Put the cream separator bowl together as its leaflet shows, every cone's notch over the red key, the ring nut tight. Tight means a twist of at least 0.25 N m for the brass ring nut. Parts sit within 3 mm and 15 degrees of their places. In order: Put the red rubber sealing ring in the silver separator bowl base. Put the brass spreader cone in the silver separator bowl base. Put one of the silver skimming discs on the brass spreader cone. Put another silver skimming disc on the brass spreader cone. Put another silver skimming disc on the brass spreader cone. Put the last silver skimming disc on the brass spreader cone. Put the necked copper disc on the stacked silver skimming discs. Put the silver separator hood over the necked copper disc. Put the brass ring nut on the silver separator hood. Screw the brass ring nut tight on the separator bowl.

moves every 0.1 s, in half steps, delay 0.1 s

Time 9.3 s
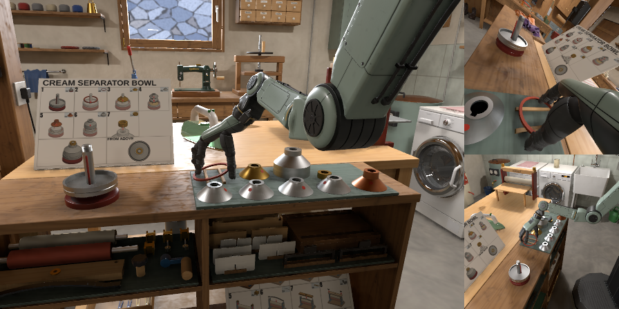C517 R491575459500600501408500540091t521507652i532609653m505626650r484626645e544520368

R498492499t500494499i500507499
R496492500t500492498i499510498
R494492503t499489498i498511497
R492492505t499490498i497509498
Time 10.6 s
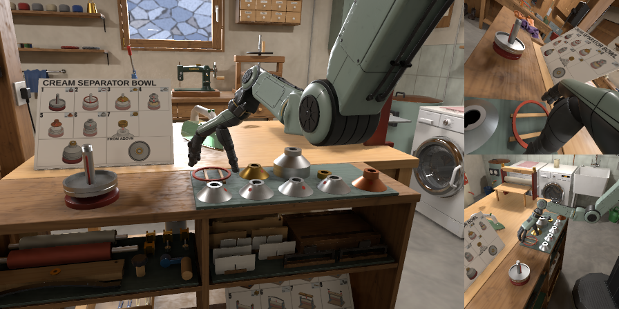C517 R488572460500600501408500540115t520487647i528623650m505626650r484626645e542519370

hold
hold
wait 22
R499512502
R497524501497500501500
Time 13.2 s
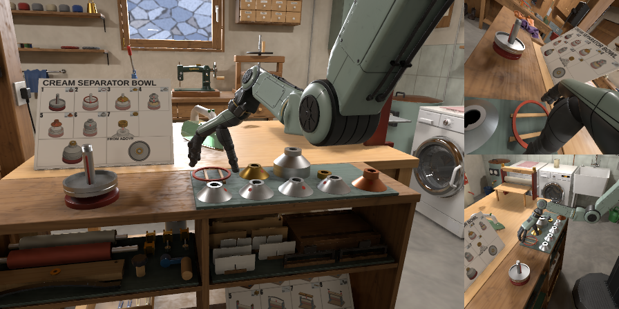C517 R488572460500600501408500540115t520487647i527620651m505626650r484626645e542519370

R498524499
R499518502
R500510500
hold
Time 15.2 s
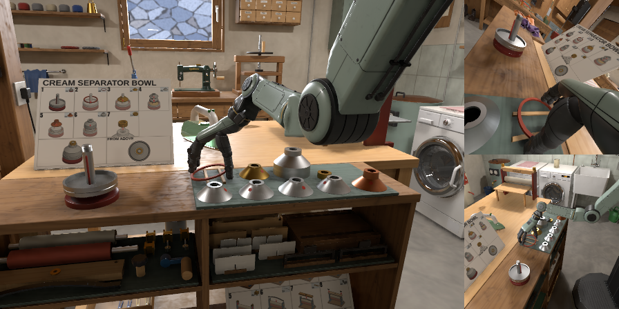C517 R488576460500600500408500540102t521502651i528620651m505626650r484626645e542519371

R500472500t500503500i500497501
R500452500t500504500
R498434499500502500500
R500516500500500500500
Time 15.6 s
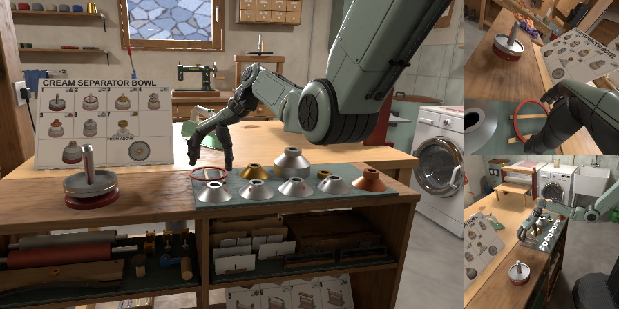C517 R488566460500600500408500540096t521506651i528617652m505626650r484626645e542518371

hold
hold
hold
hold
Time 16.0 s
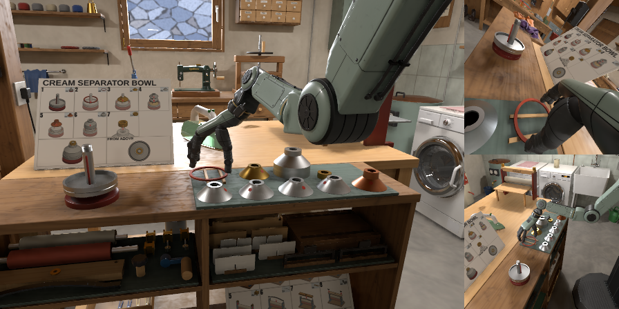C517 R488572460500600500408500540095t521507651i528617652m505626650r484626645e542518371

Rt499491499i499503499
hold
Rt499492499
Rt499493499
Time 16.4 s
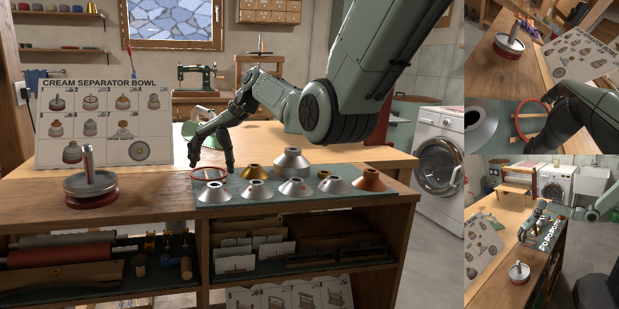C517 R488572460500600500408500540103t520499650i527617652m505626650r484626645e542518371

Rt500494499
Rt499493498
Rt499493498
hold
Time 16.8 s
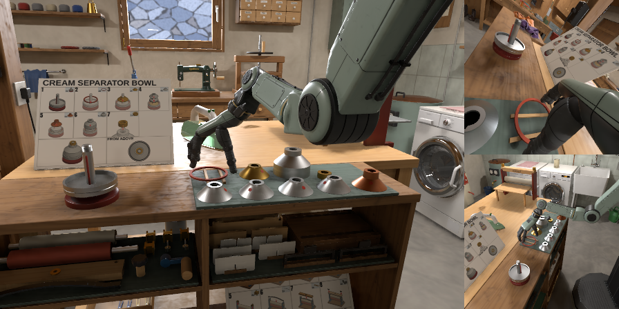C517 R488572460500600500408500540113t519489648i527617652m505626650r484626645e542519371

hold
hold
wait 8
R492500502500490500500t501500500i500508497
R486500504500482500500
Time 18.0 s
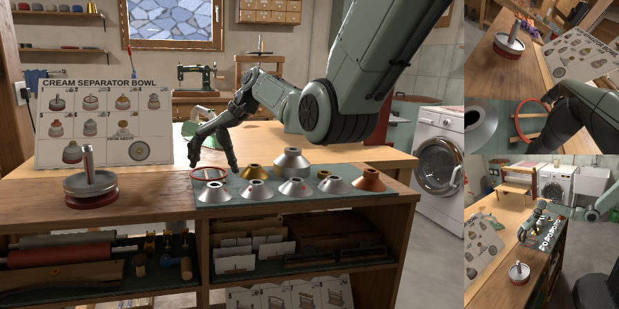C517 R488572460500600500408500540115t518486647i527617652m505626650r484626645e542519371

R488498505500486500500
R494500503500492500500
hold
hold
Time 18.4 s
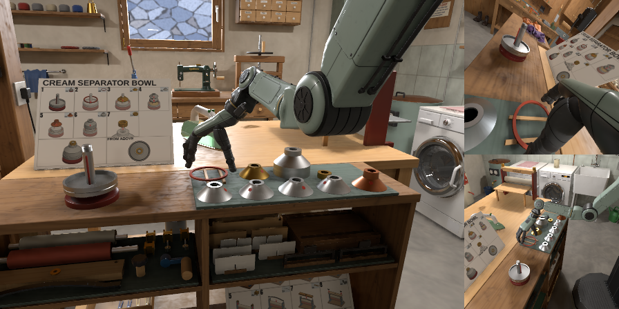C517 R485572461500600500405500530115t519487647i527619651m505626650r484626645e541516374

hold
R500500500
hold
hold
Ri501506498
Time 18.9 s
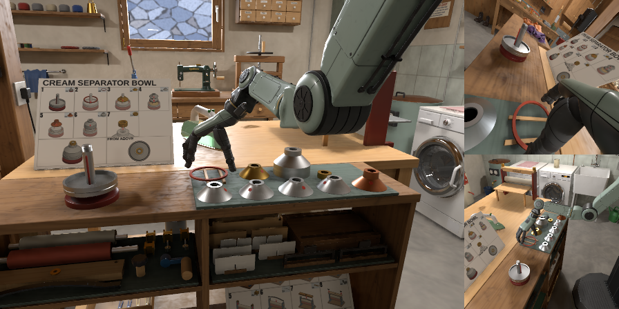C517 R485572461500600500405500530115t519487647i527621650m505626650r484626645e541516375

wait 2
Ri500506498
hold
Ri500506498
Ri501506498
Ri501507497
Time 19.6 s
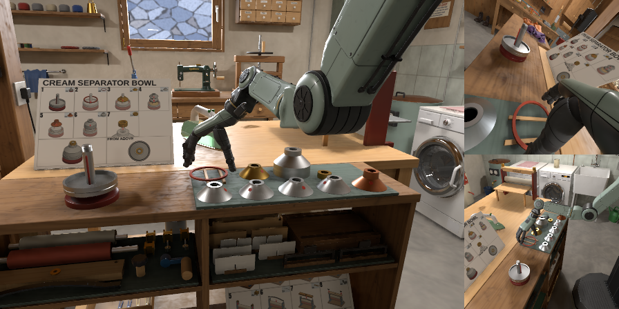C517 R485572461500600500405500530115t519487647i527625649m505626650r484626645e541516375

Ri501507497
Ri500505498
hold
hold
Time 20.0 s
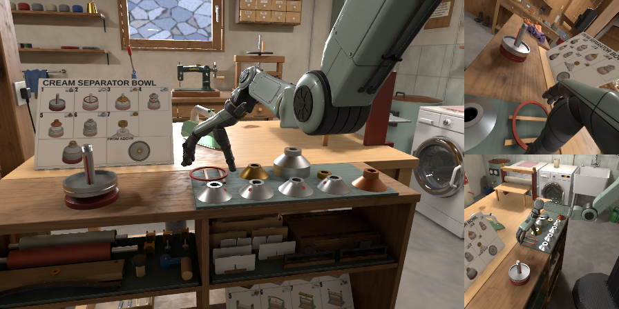C517 R485572461500600500405500530115t519486647i528632646m505626650r484626645e541516375

R503510499500498500500
R505522499
R505522499
R503516499502500501500
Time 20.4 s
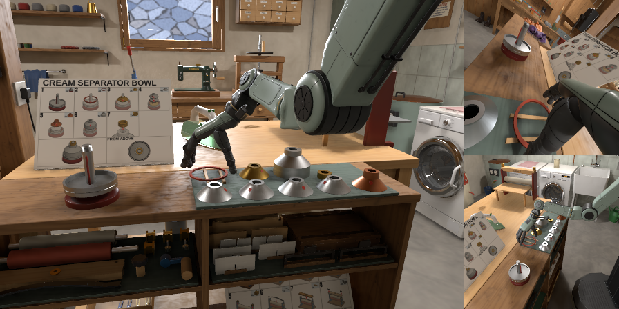C517 R486574461500600499404500529115t519486647i528634646m505626650r484626645e541516375

R500510500
R498504499
hold
hold
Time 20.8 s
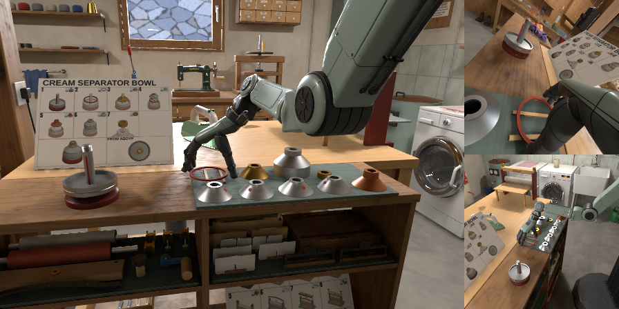C517 R486577461500600500404500529115t519486647i528634646m505626650r484626645e541516374

Rt501500500i499496502
Rt502506502i500496502
Rt502512503i501495502
Rt500512503i503495502
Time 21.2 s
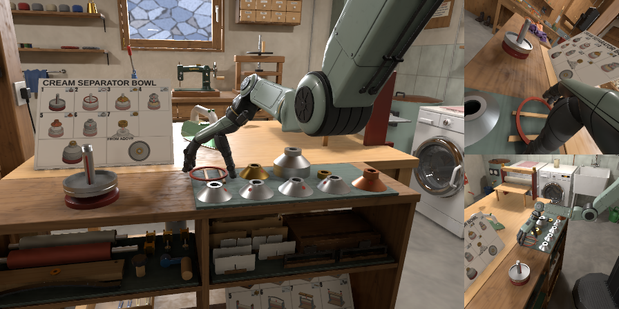C517 R486577461500600500404500529115t521490648i528630647m505626650r484626645e541516374

Rt500512502i503495502
Rt501511502i502495502
Rt501512502i502495502
Rt500512501i502495502
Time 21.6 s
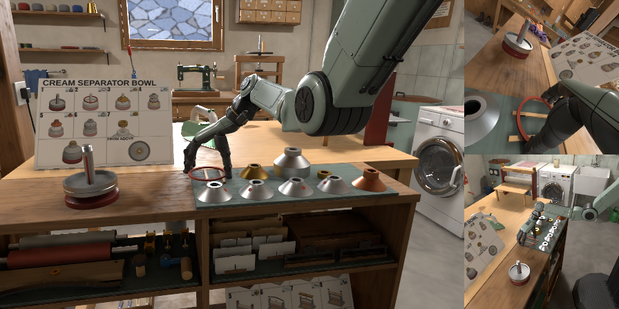C517 R486577461500600500404500529106t521501651i531626649m505626650r484626645e541516374

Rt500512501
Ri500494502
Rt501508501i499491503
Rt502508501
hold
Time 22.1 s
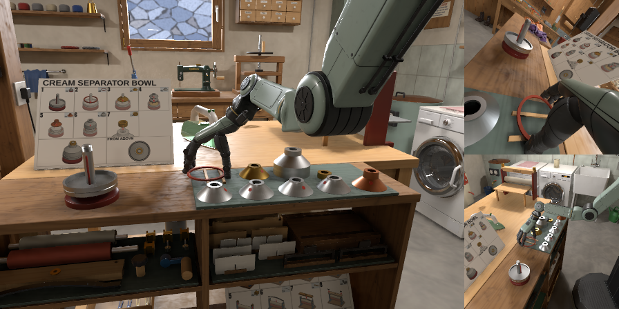C517 R486577461500600500404500529104t520503651i533626649m505626650r484626645e541516374

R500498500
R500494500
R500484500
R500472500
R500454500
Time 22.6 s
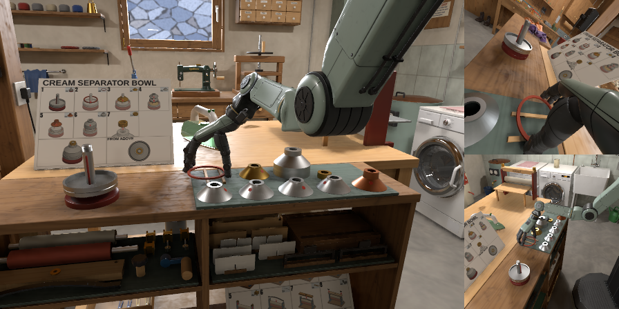C517 R486575461500600500404499529105t521502651i533626649m505626650r484626645e541516374

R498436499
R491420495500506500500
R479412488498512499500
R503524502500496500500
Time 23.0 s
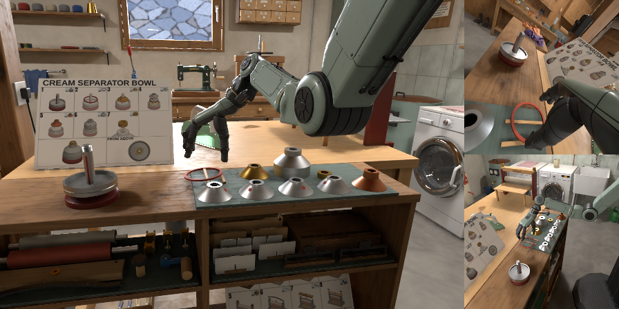C517 R485562460499600501405499531092t522511652i533618651m505626650r484626645e541516374

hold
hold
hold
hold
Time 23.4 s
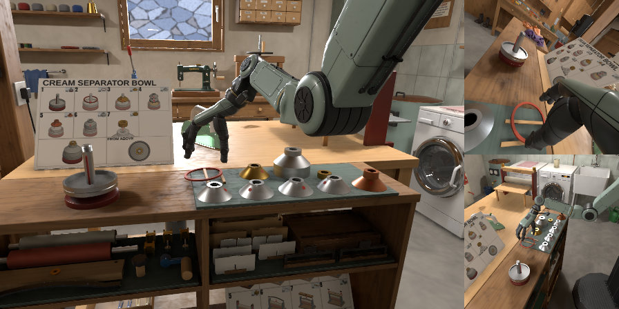C517 R486565461499600501404499529091t522512652i533618651m505626650r484626645e541516374

R498504496498492499500t497476496i495506498m500499500r500499500
R494510499498484496500t497475496i495507498m500499500r500501500
R490514501498478496500m500501500r500501500
R488516500498474496500m500501500
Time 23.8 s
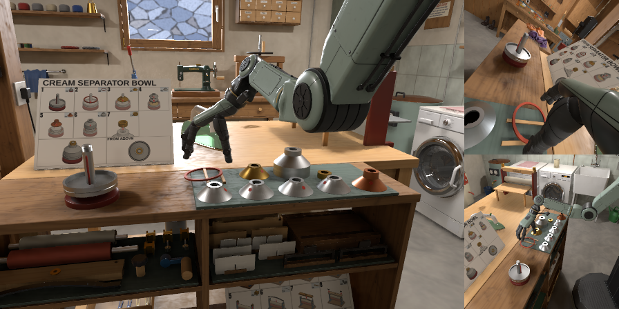C517 R485565460501600500403501523112t520493649i529623650m505625650r484626645e540515376

R488516497498472496500r500499500
R487516499497472498500
R487516499495472497500
R488516500496474495500
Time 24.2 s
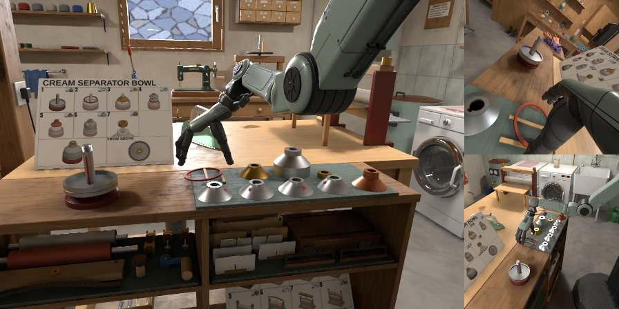C517 R482570460504600498400504500115t519487647i528625649m505626650r484626645e536506386

R491512499498478496500
R494508499499484497500
R496504500500492500500
R498502499500496500500
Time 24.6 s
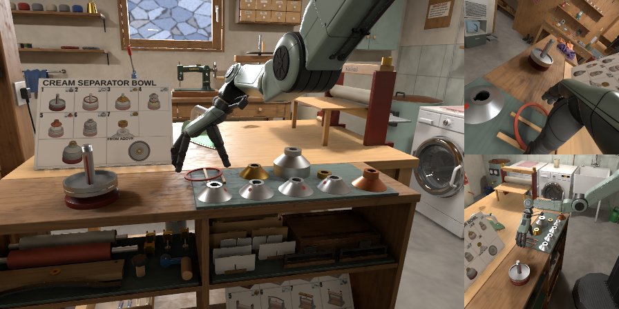C517 R480572460507600497401506484115t519487647i528625649m505626650r484626645e533500392

hold
hold
hold
hold
hold
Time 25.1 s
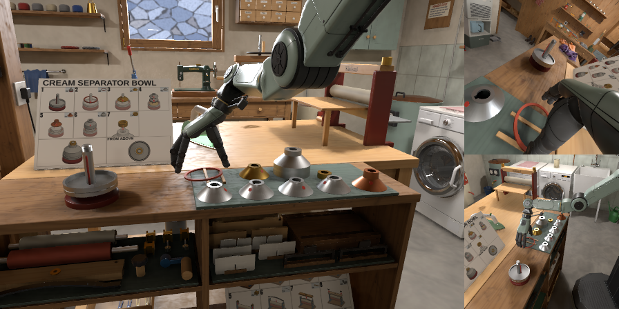C517 R480573460507600497402506483115t519487647i528625649m505626650r484626645e533499392

R503506502499500497500
R507514504500498496500
R505516503
R502516501
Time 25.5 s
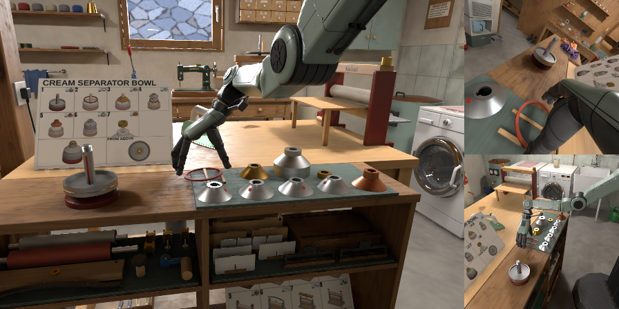C517 R481575460509600497402508482115t519487647i528625649m505626650r484626645e532498393

R500512500
R501508498
R501506498
R500504500
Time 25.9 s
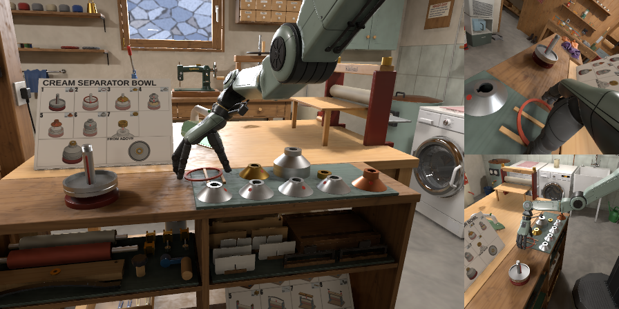C517 R481577460509600497402508482115t519487647i528625649m505626650r484626645e532497394

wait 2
Rt501499500i500502500m500502500
Ri500497501m500496501
Rt502508502i501496501m500499500
Rt500508502i502496501m500502499
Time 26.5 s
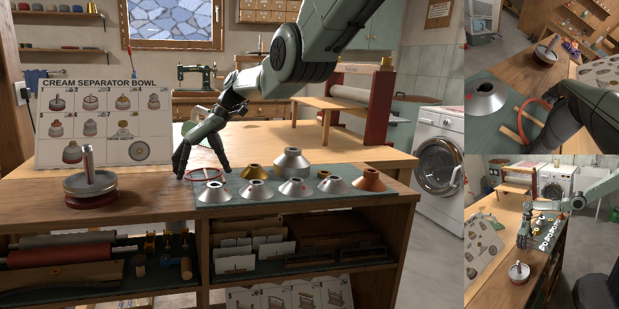C517 R481577460509600497402508482115t520487647i528623650m505625650r484626645e532497394

Rt500508502i502496501m500496500
Rt499509502i502496501m499496501
Rt498509501m498496500
Ri502496501m498496500
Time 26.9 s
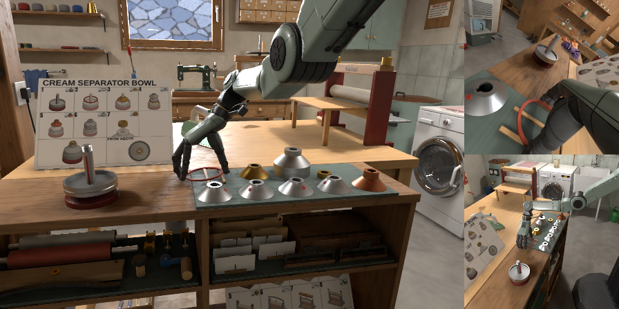C517 R481577460509600497402508482108t521493649i530617651m505622650r484626645e532497394

Rm499496500
Rt501507502m499496500
Rm500496500
Rt502508502i499497501m500496500
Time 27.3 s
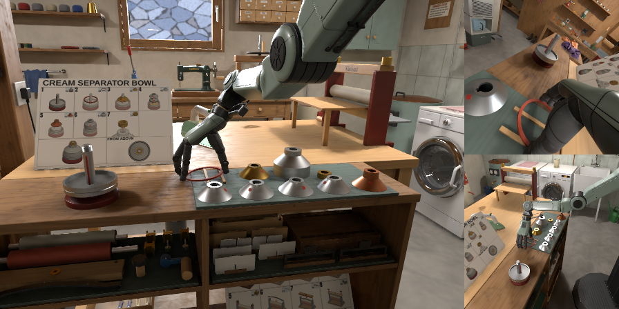C517 R481577460509600497402508482105t519493649i532617652m503618650r484626645e532497394

Rm500496500
R500500500i499499500
R500498500
R500494500
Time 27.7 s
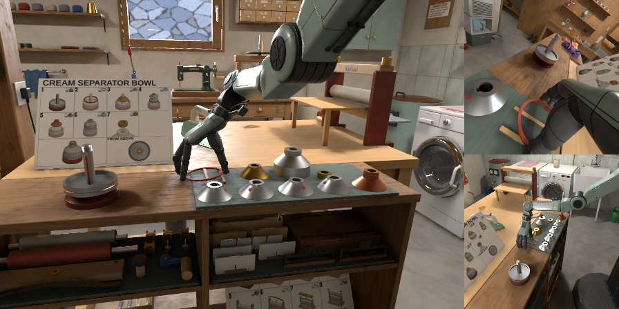C517 R481577460509600497402508482105t520494649i531618651m503617650r484626645e532497394

R500494500
R500492500
R500488500
R500480500
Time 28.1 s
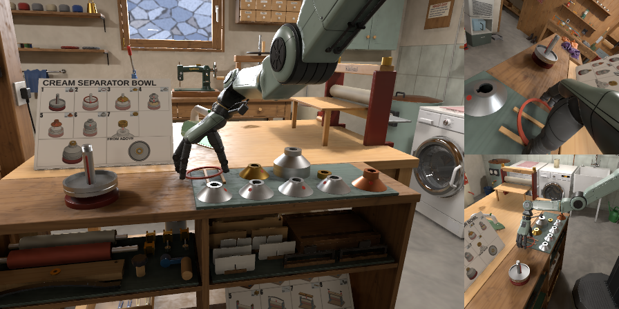C517 R481576460509600497402508482105t521494649i531619651m503617650r484626645e532498393

R500470500497500501500
R501454498497502501500
R498438499499504502500
R490428494499510502500
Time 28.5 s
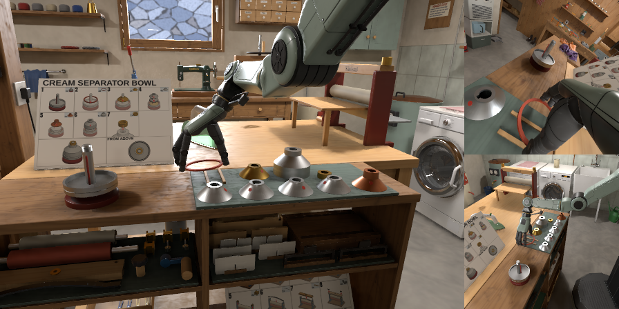C517 R481567460508600496402507483105t521494649i531619651m503617650r484626645e533500391

R481422489499518502500
R462428478499524502500
R439438466500528504500
R423458457500530504500
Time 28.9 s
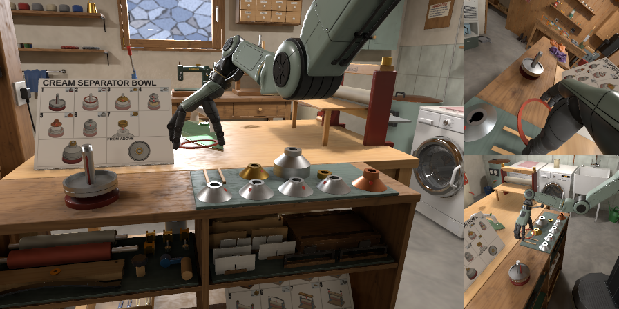C517 R475551457505600495400505498105t521494649i531619651m503617650r484626645e532506384

R414476454500532504500
R412484452501532503500
R411486450502530504500
R413488451501530505500
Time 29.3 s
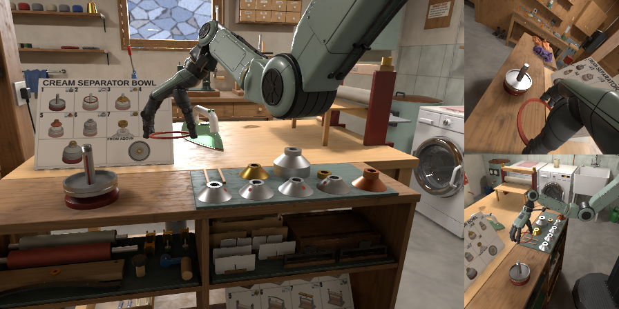C517 R456545447502600495403503523105t521494649i531619651m503617650r484626645e525512374

R413490451501530505500
R413492451502530504500
R413494451502532504500
R411498450504532505500
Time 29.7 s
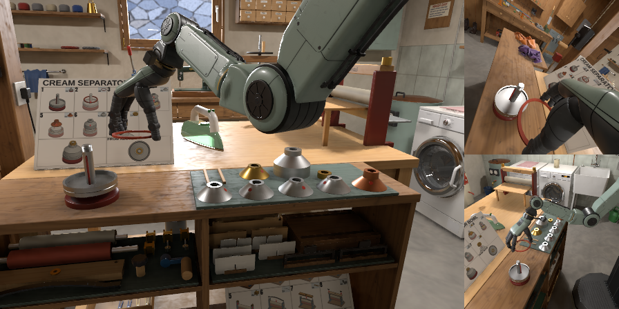C517 R439543438498600496409500542105t521494649i531618651m503617650r484626645e520513367

R413502451505530503500
R425520458503528502500
R442546468503528502500
R467564481503524502500
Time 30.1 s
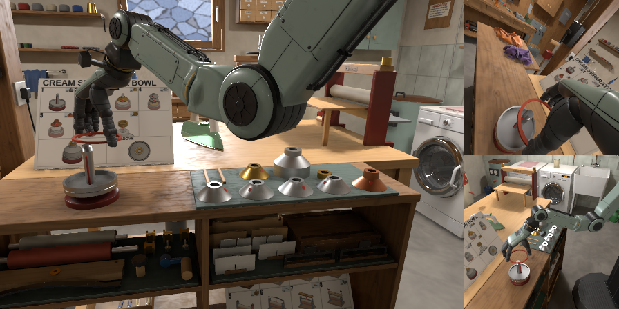C517 R418546427495600500424497565105t521494649i531619651m503617650r484626645e510514357

R491570492502516501500
R503562499
R503548502502502501500
R503528502
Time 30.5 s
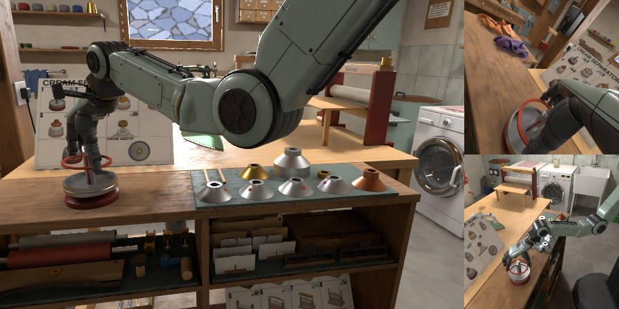C517 R415559425495600501431496572105t521494649i531618651m503617650r484626645e510515355

R502514501
R500504500
hold
hold
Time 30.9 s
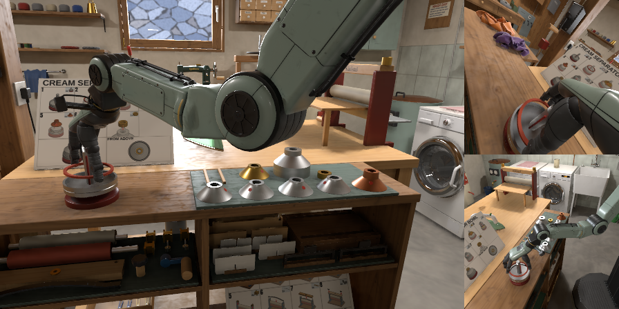C517 R416563425495600502431495572105t521494649i531618651m503617650r484626645e511516354

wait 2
R499504502
R499508502
R499510502
R499508502
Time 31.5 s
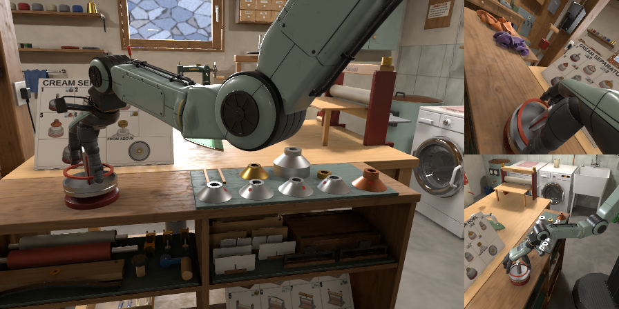C517 R415564426495600502431495572105t521494649i531618651m503617650r484626645e511516354

R499504502
R499502502
R500502500
hold
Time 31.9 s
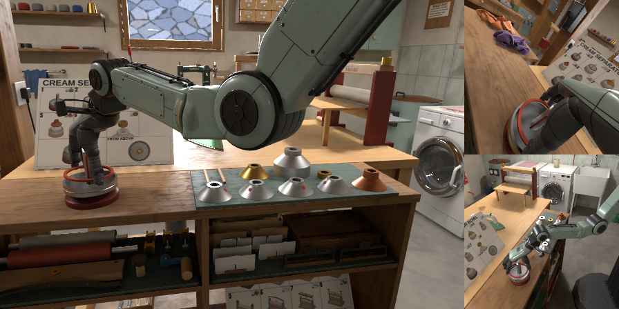C517 R415565426495600502431495572105t521494649i531618651m503617650r484626645e511515355

hold
hold
R500498500t500504501i500499500m500498500
Rt500499500i500499500m500499500
Ri500501500m500501500
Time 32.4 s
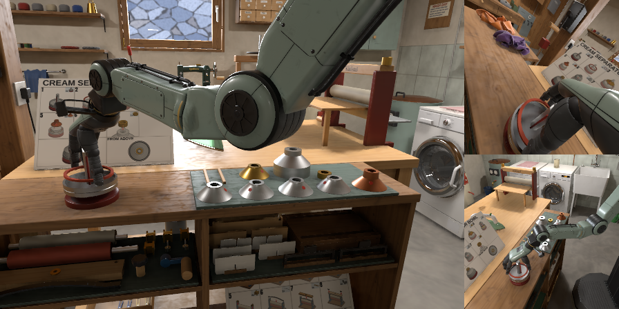C517 R415565426495600502431495572106t521493649i531619651m503617650r484626645e511515355

hold
Rt500501500i500501500m500502500
Rt500499500i500501500
Rt500496499i500502500m500504500
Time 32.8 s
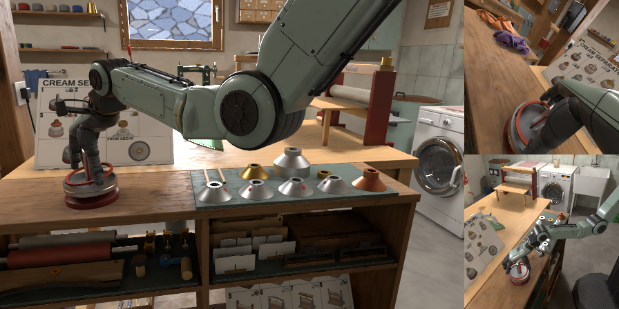C517 R415565426495600502431495572108t521493649i531620651m502619650r484626645e511515355

Rm500504500
Rt500497499i498503499m501505500
Rt499498499i497504499m502503500
Rm502502500
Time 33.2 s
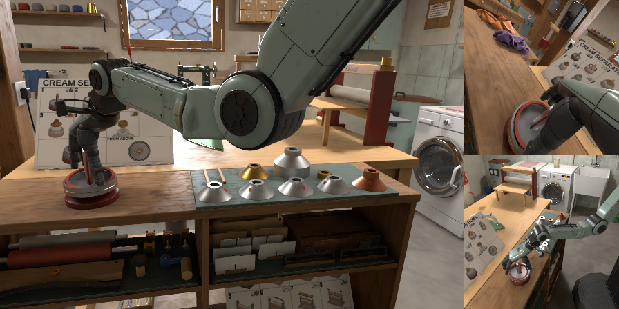C517 R415565426495600502431495572115t521489648i530623650m503624650r484626645e511515355

hold
hold
R502504501499500495500i499501500
R505506503496500491500
R507502500497500494500
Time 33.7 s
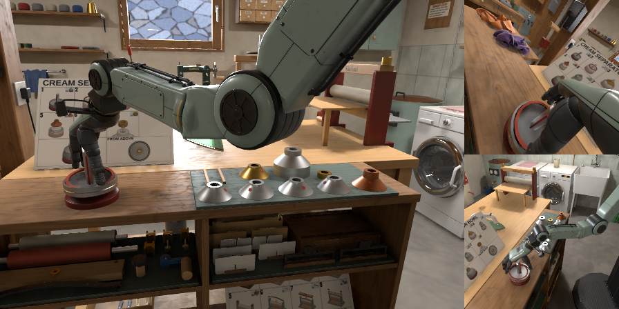C517 R415565426497600501431497572115t520487647i528624649m505625650r484626645e510515355

R511500497499500497500
R511500493
R509500493
R505500496
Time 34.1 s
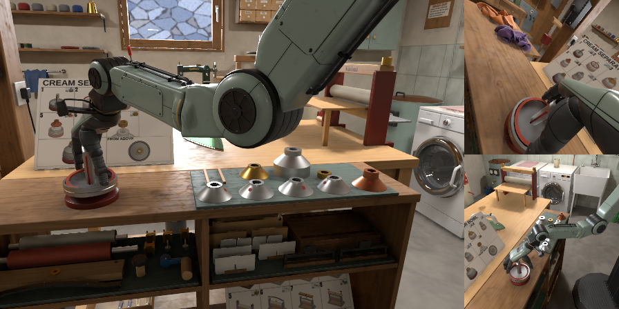C517 R418565425500600500431500572115t520487647i527625649m505625650r484626645e511515355

hold
R496494502
R494484506
R494470506
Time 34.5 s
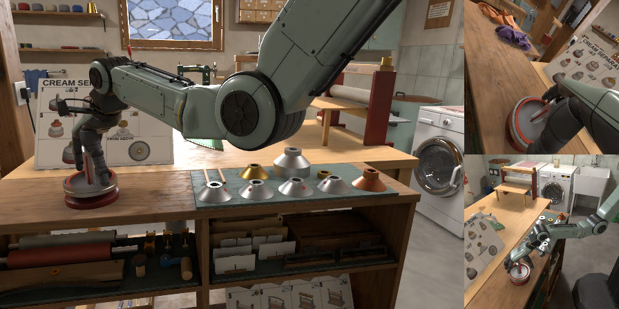C517 R418565425500600500431500572115t520487647i527625649m505625650r484626645e511515355

R498460503
R499472502
hold
hold
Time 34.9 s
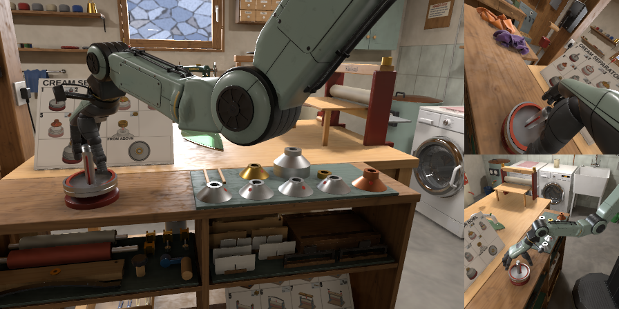C517 R417558426500600500431500572115t520487647i527625649m505625650r484626645e509514356

hold
hold
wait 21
R498500499500514500500
R497502498501528498500
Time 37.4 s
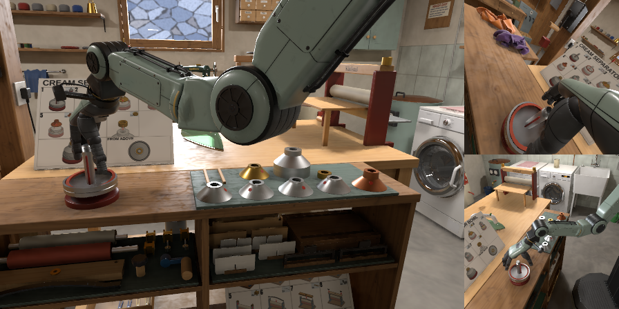C517 R417559426500600500431500572115t520487647i527625649m505625650r484626645e509514356

R495504497501532498500
R495506497500536500500
R498508499500538500500
R497508501501536498500
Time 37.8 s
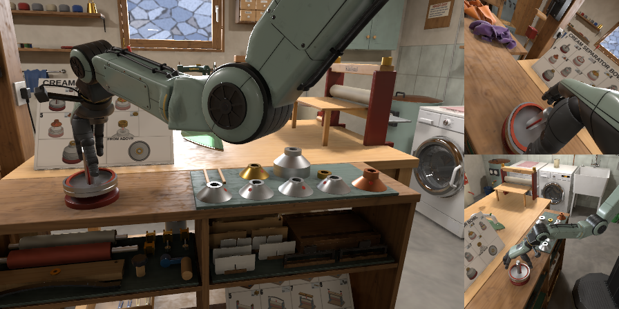C517 R416560425500600500453500589115t520487647i527625649m505625650r484626645e505512353

R496510500501536498500
R496510500500536500500
R497512501500536500500
R496512502501536498500
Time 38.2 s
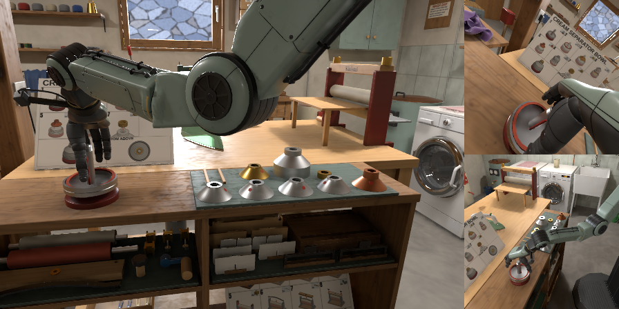C517 R416562425500600500477500597115t520487647i527625649m505625650r484626645e501510353

R499512502501532498500
R497512501500526500500
R499510497500518500500
R499504495
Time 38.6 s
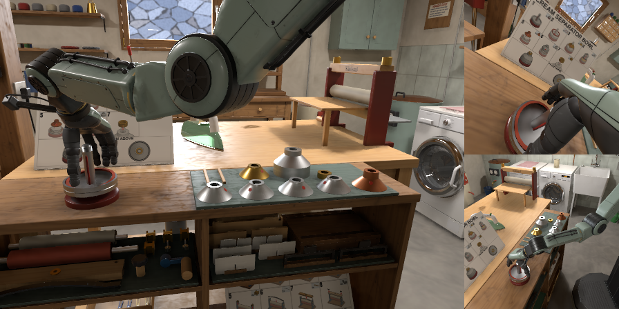C517 R415565426500600500501500600115t520487647i527625649m505625650r484626645e494504354

R501502491500502500500
R502500489
R501500491
R500500493
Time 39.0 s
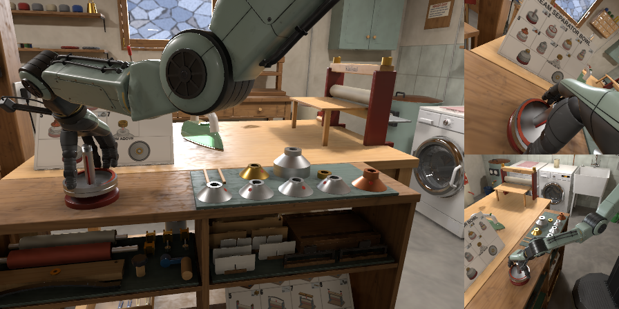C517 R415565424500600500505500600115t520487647i527625649m505626650r484626645e494504353

R499500495
hold
R501492503
R502484508
